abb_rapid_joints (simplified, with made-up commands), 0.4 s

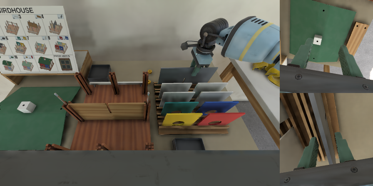R joints 112 35 -96 69 -90 82 -57, 618 -276 876, 0 -1 -100, 100 1 0, 33. L joints 146 72 -98 107 -75 108 -52, 424 410 1103, -1 1 -100, -100 -2 1, 50. Torso joints 418. Base. Head 0 56. Camera 179 0 1314, 57 0 -82, 0 -100 0
T_ROB_R: MoveAbsJ [112.0,35.2,-96.1,69.1,-90.1,81.5,-56.7], v10, fine, tool0;
T_ROB_R: g_MoveTo 32.8;
T_ROB_L: MoveAbsJ [146.2,72.1,-98.4,107.3,-74.5,107.6,-52.2], v10, fine, tool0;
T_ROB_L: g_MoveTo 50.1;
Set_torso [418.2];
Set_base [0.0,0.0,0.0];
Set_head [-0.1,55.6];

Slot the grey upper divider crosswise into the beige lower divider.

T_ROB_R: MoveAbsJ [111.5,35.3,-95.9,68.8,-89.9,81.0,-57.1], v10, fine, tool0;
T_ROB_R: g_MoveTo 0.0;
Set_base [-0.1,0.1,0.0];
